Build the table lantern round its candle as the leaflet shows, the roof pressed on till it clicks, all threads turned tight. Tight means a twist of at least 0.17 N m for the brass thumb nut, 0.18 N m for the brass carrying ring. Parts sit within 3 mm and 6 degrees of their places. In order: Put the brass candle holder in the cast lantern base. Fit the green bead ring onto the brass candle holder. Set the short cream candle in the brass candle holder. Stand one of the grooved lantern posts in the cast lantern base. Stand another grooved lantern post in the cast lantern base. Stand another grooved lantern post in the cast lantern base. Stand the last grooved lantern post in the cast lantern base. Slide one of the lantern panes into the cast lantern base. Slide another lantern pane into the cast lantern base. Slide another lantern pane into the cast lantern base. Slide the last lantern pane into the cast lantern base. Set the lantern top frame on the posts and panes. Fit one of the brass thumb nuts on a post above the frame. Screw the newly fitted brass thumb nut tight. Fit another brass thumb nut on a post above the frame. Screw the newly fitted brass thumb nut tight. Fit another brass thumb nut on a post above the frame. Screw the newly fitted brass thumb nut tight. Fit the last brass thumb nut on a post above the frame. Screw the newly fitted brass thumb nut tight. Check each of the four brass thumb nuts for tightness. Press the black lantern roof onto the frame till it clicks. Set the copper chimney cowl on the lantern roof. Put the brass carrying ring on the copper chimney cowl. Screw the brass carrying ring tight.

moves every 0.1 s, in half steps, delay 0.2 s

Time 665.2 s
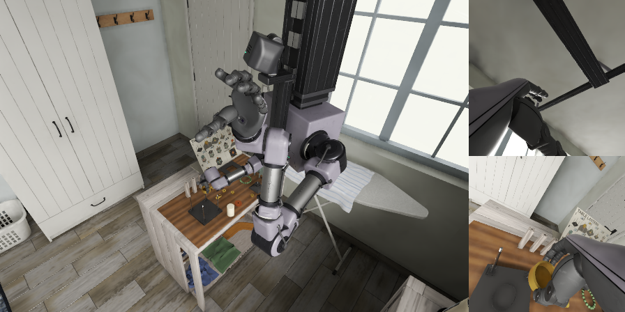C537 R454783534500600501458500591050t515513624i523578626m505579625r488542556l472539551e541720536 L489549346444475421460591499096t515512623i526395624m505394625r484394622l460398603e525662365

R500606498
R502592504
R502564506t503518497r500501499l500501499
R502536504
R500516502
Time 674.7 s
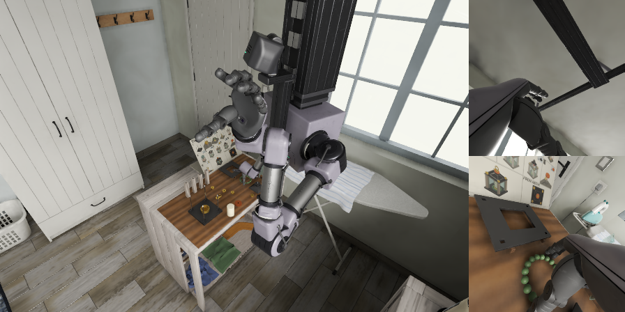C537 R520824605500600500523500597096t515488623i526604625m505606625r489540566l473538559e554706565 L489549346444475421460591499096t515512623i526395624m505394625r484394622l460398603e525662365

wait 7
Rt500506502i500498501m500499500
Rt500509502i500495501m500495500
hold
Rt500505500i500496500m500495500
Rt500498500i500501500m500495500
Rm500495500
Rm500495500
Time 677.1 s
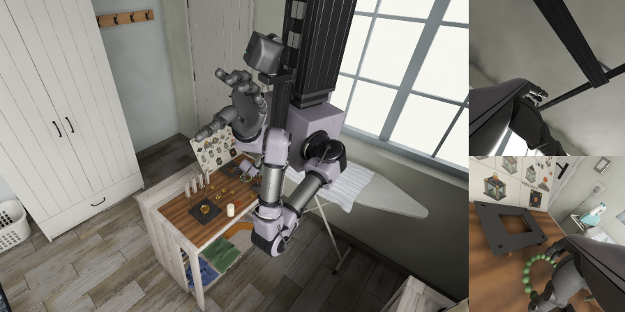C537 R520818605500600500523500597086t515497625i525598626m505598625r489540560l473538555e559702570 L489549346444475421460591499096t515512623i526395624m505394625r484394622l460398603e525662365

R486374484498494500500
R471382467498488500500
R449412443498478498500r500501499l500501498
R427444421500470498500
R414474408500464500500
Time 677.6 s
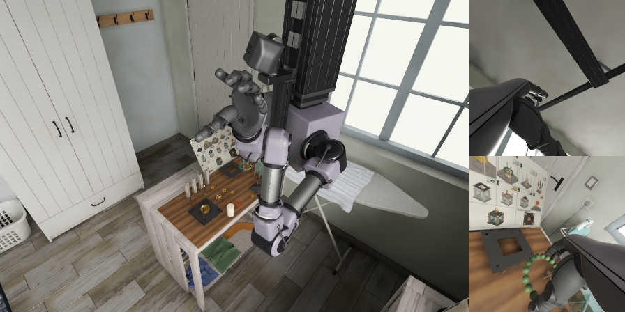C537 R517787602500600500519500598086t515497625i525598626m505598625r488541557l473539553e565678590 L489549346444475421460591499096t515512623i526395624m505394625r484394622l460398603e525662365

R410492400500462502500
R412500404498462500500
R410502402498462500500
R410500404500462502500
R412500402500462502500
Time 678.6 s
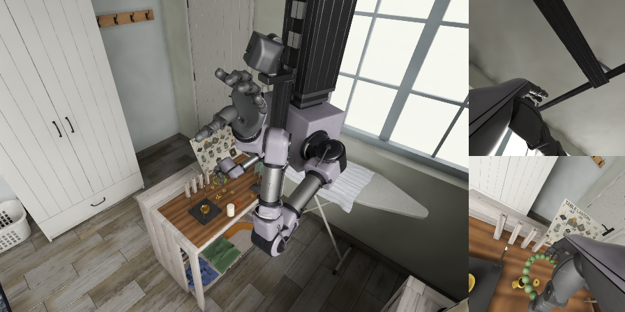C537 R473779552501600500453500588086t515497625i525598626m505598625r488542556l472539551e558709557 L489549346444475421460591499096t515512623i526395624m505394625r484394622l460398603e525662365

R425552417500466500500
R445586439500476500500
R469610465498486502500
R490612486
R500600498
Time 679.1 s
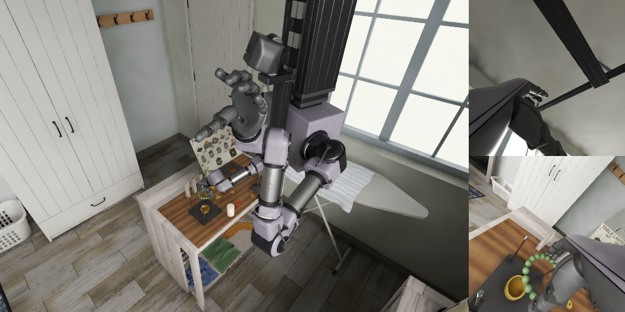C537 R452790530501600501429500571086t515497625i525598626m505598625r488542556l472539551e545719537 L489549346444475421460591499096t515512623i526395624m505394625r484394622l460398603e525662365

R502574504
R504548504
R502522502
R502508502
hold
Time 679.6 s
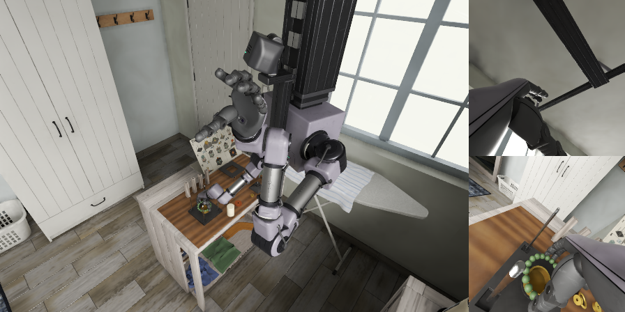C537 R451813528500600500427500569086t515497625i525598626m505598625r488542556l472539551e535721531 L489549346444475421460591499096t515512623i526395624m505394625r484394622l460398603e525662365

hold
hold
R502508498
R502518498502500498500
R502522496
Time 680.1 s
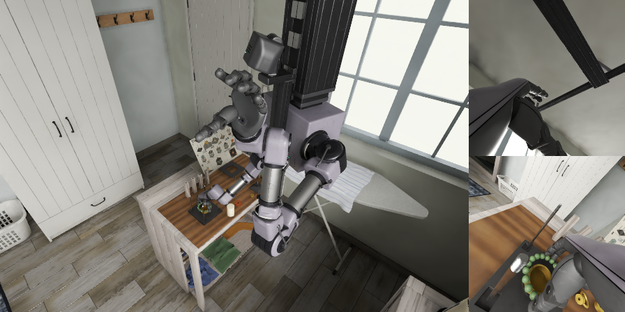C537 R451814528500600500428500569086t515497625i525598626m505598625r488542556l472539551e535721531 L489549346444475421460592499096t515512623i526395624m505394625r484394622l460398603e525662365

R500520498
R502514500
R502508500
R500504498
hold
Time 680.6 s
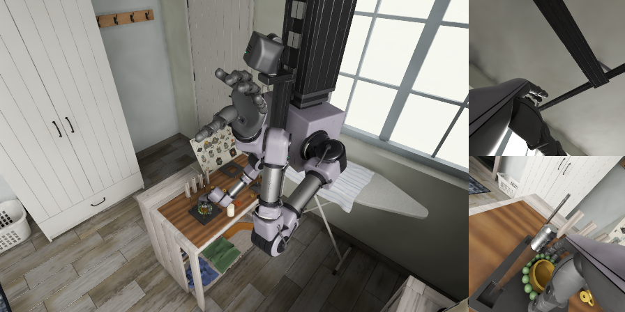C537 R452819528501600500428500569086t515497625i525598626m505598625r488542556l472539551e532721529 L489549346444475421460592499096t515512623i526395624m505394625r484394622l460398603e525662365

hold
hold
R500506500
R500512500
hold
hold
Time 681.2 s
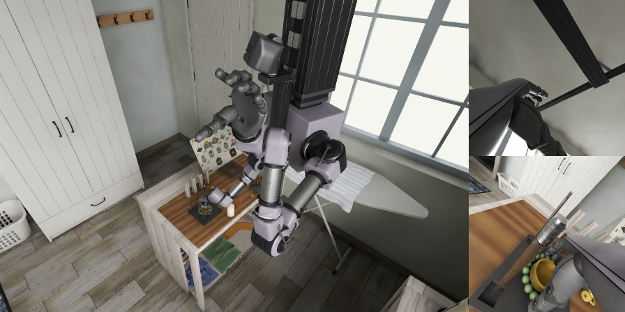C537 R452820527501600500428500569086t515497625i525598626m505598625r488542556l472539551e531721529 L489549346444475421460592499096t515512623i526395624m505394625r484394622l460398603e525662365

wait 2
Rt500509502i500496501m500495501r500501499l500501500
Rt500503500i500499500m500498500r500501500
Rt501500500i500501500m500501500r500499500l500499500
Rt500499500r500499501l500499500
Ri500501500m500501500
Ri500501500m500501500
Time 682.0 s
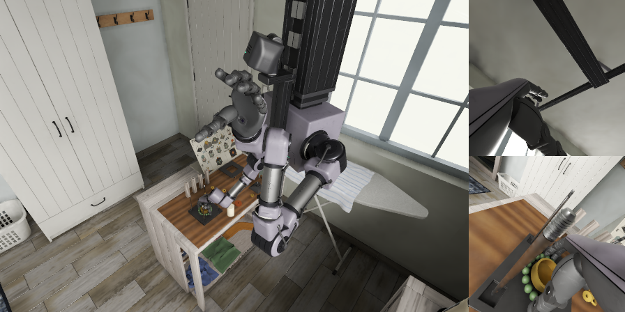C537 R452820527501600501428500569089t515495624i525599626m505599625r488542556l472539551e530721528 L489549346444475421460592499096t515512623i526395624m505394625r484394622l460398603e525662365

Rt500498500i500503500m500504500
Rt500495499i501505499m500508500r500499502l500499502
Rt500495499m500508501r500499505l500499504
Rm500507500r500499505l500499506
Rr500499506l500500506
Rr500499505l500500504
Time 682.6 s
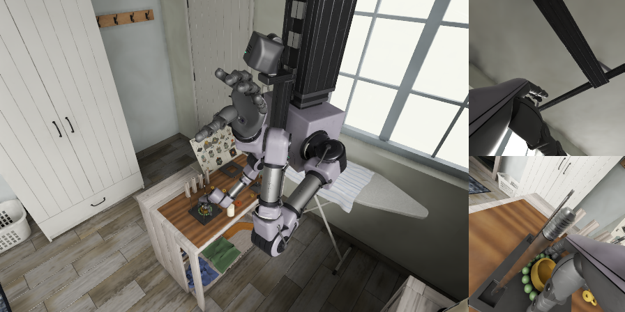C537 R452820527501600501428500569096t515490624i526603625m505606625r488541559l473538553e530721528 L489549346444475421460592499096t515512623i526395624m505394625r484394622l460398603e525662365

Rm500500501l500500503
R498490500m500499500
R500476500m500498500
R500454502m500497500
R500434500
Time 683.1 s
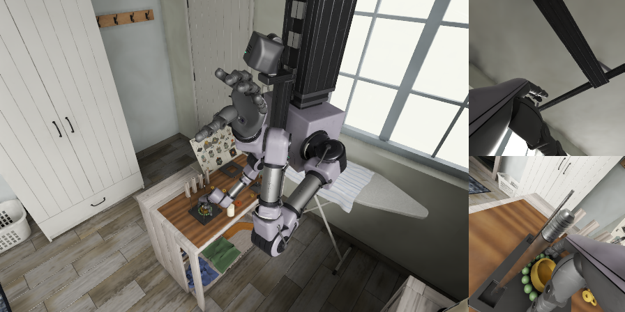C537 R452820527501600501428500569096t515489623i526603625m505609625r489540566l473538559e531721529 L489549346444475421460591499096t515512623i526395624m505394625r484394622l460398603e525662365

R500410500
R500396500m500499500
R500386500
R498386500
R500396500
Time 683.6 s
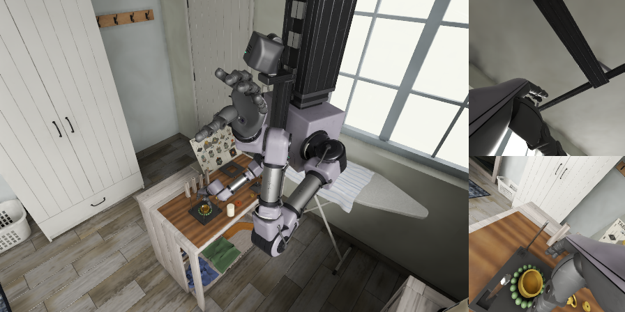C537 R452800528501600500428500569096t515489623i526603625m505606625r489540566l473538560e541720534 L489549346444475421460592499096t515512623i526395624m505394625r484394622l460398603e525662365

R500414500
R500440500
R498464500
R500484500
hold
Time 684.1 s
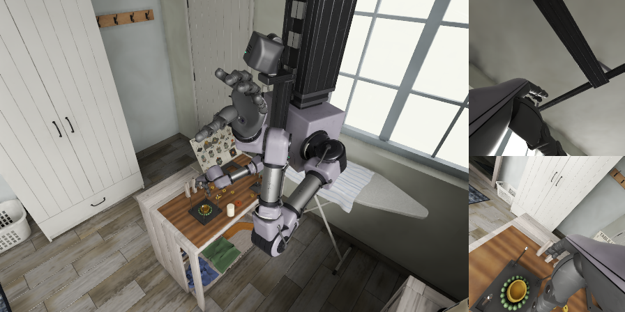C537 R452776528501600500428500569096t515489623i526603625m505605625r489540566l473538560e547718537 L489549346444475421460591499096t515512623i526395624m505394625r484394622l460398603e525662365

R500500500
hold
hold
B499502505
B495507519
B489514536
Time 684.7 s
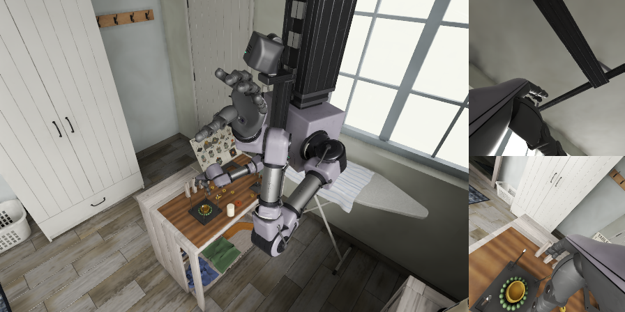C537 R452774527501600500428500569096t515489623i526603625m505605625r489540566l473538560e547718537 L490549346444475421460591499096t515512623i526395624m505394625r484394622l460398603e525662365

B486519548
B486519548
B490513535
B495506517
hold
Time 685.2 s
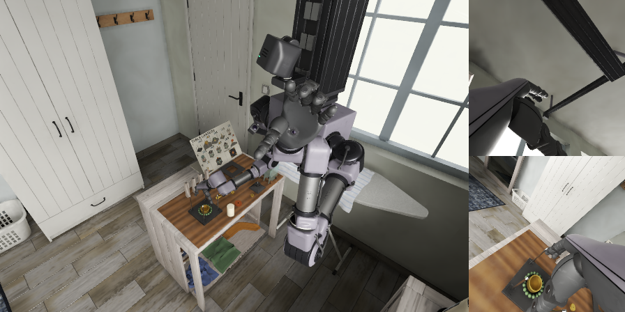C537 R455774507501600501419500558096t515489623i526603625m505605625r489540566l473538560e548718531 L517549333456475414460592494096t515512623i526395624m505394625r484394622l460398603e548662358

hold
hold
hold
hold
R500488500t500507501i500498500m500497500
R504476502t500511501i499495500m500493500
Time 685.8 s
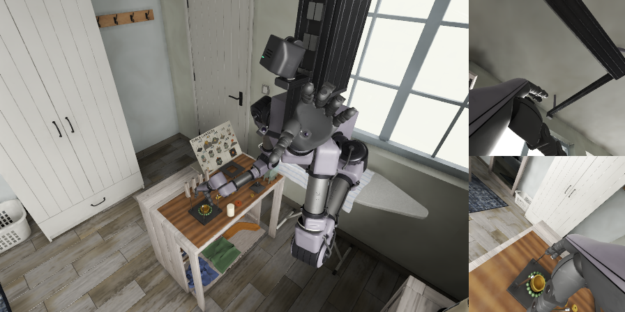C537 R455774506501600501418500557096t515489623i526603625m505605625r489540566l473538560e548718530 L520549332457475413460592493096t515512623i526395624m505394625r484394622l460398603e553662357

R516458508500502500500t500513501i499492500m500490500
R536446517500504500500t500511500i500495499m500489500
R567460531500508500500t500505500i500497498m500489500
R593490542500510500500t500505500i500496499m500490500
R605514548500512500500t500504500i500497499m500495500
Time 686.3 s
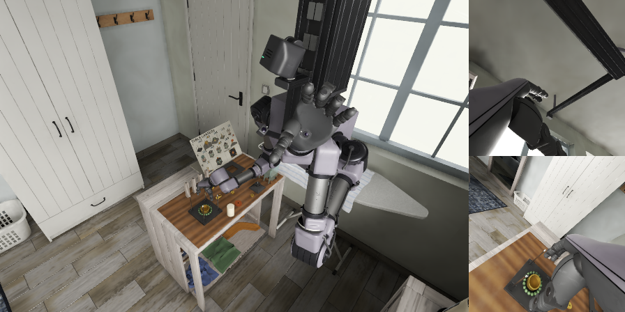C537 R459765507501600500419500558077t515502625i525593627m505595625r489540566l473538560e552717532 L520549332457475413460591493096t515512623i526395624m505394625r484394622l460398603e553662357

R603526550500512500500i500496500m500497500
R593548544500510500500i500496500
R585572538500510500500t500503500i500498500m500497500
R556592525t500501500m500499500
R534604517498504500500t500502500i500499500m500499500
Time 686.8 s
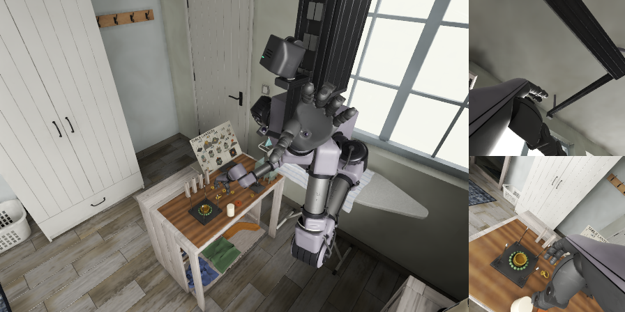C537 R484769520501600501425500566064t515508624i524588625m505586625r489540566l473538560e575706538 L520549332457475413460592493096t515512623i526395624m505394625r484394622l460398603e553662356

R514598508t500499500m500501500
R504582502
R500560500i500499500
R500536500
R500516500
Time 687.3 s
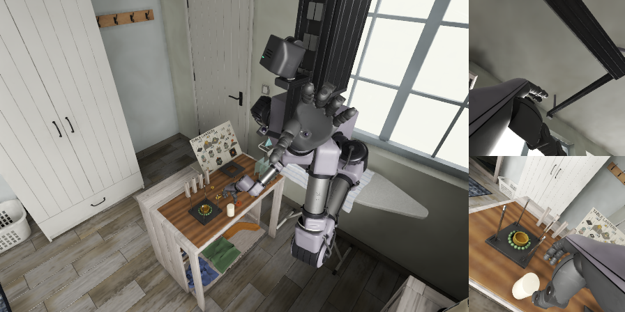C537 R493794523500600500427500569062t515509624i524586625m505585625r489540566l473538560e575706539 L520549332457475413460592493096t515512623i526395624m505394625r484394622l460398603e553662357

hold
hold
hold
R502512500502500500500
R502526500
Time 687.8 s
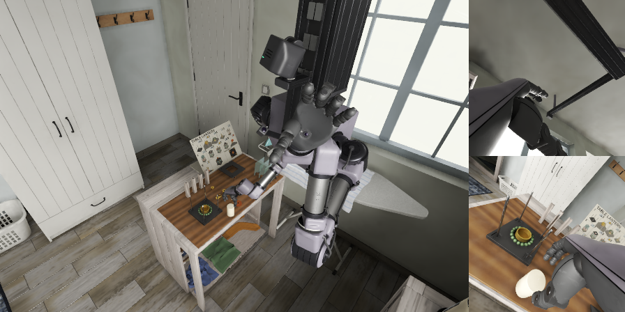C537 R493799523500600500427501569062t515509624i524585625m505586625r489540566l473538560e573707538 L520549332457475413460591493096t515512623i526395624m505394625r484394622l460398603e553662357

R500544500
R498554502
R500544500
R502528500
R502514500
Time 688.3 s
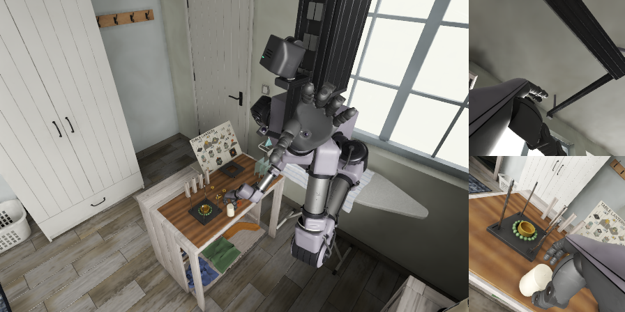C537 R493809524500600501427500569062t515509624i524585625m505586625r489540566l473538560e569710536 L520549332457475413460592493096t515512623i526395624m505394625r484394622l460398603e553662357

hold
hold
R500500500
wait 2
Rt500503500i500497500m500496500
Rt500505500i500495500m500495500
Rm500495500
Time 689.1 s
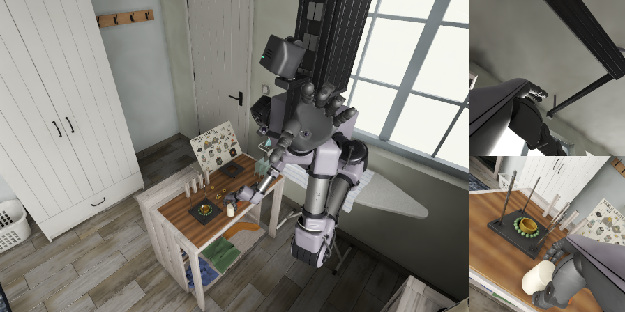C537 R493811524500600500427500569062t515509624i524585625m505586625r489540566l473538560e567711535 L520549332457475413460591493096t515512623i526395624m505394625r484394622l460398603e553662357

Rt500504500i500495500m500495500
Rt500504500i500495500m500495500
Rt500504500i500495500m500495500
Rt500504500i500495500m500495500
Rt500504500i500495500m500495500
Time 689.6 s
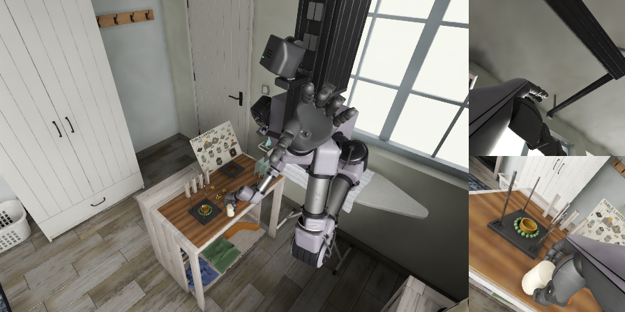C537 R493811524500600500427500569049t515514624i523578625m505578625r489540566l473538560e567711535 L520549332457475413460592493096t515512623i526395624m505394625r484394622l460398603e553662357

Rt500499500i500495500m500495500
Rt500504499i500498499m500498499
Rt501512498i500496499m500496498r500501498l500500498
Rt501520497i500494499m500494498r500500497
R500492500500500502500m500493498l500500497
R500480500t501518497i499491499m500491498r500500497
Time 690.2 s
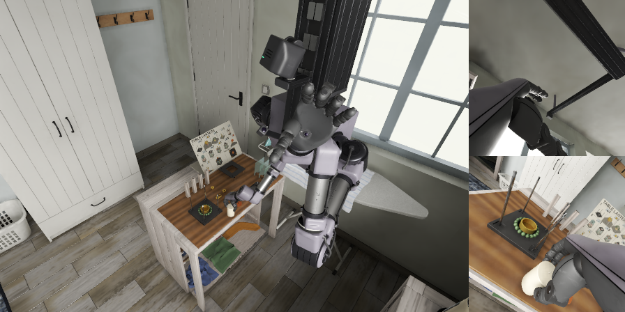C537 R493811524500600500427500569043t515516624i523574625m505574625r489540565l473538559e567711535 L520549332457475413460592493096t515512623i526395624m505394625r484394622l460398603e553662357

R500460500i499490498r500500497l500500498
R500434500l500500498
R500408500r500500497l500500498
R500388500
R490380502500502500500r500501497l500501498
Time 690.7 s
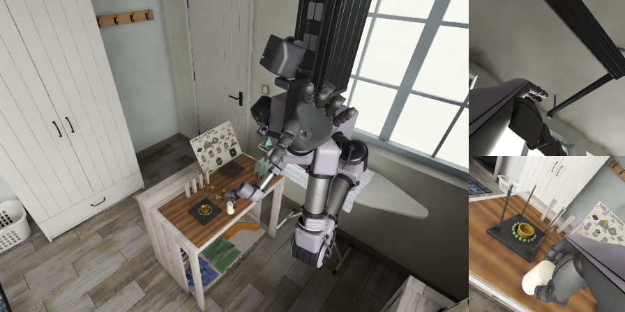C537 R493803523500600500427499569041t515518624i523574625m505574625r489540561l473538556e571709537 L520549332457475413460591493096t515512623i526395624m505394625r484394622l460398603e553662357

R478382504500508500500
R450396505500518500500
R418418507500530500500r500501499l500501498
R390452510500538500500
R380482514502542500500
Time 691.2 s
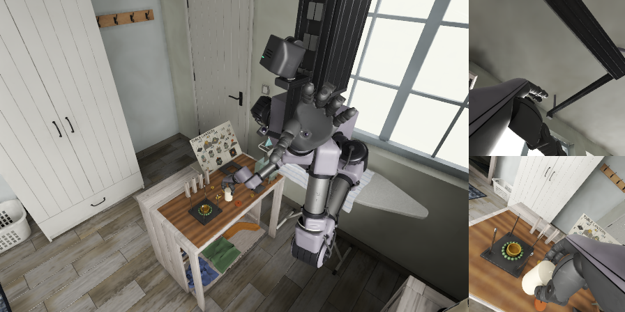C537 R489773524500600500432500573041t515518624i523574625m505574625r488541557l473539553e577704541 L520549332457475413460592493096t515512623i526395624m505394625r484394622l460398603e553662357

R380512514502542500500r500501499l500501499
R386542512502540500500
R412574510502532500500
R446600507502520500500
R476610504500510500500
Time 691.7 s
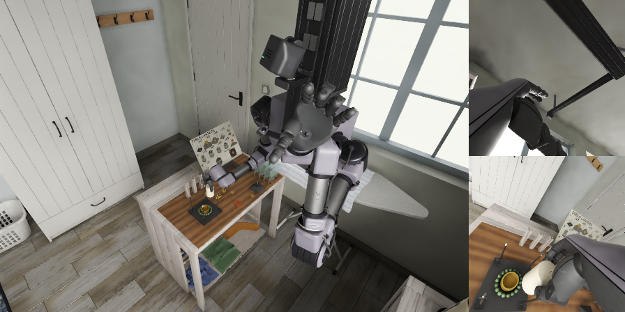C537 R459772527500600499462500593041t515518624i523574625m505574625r488542556l472540551e541716543 L520549332457475413460591493096t515512623i526395624m505394625r484394622l460398603e553662357

R490602502
R498580500
R500552500
R500528500
hold
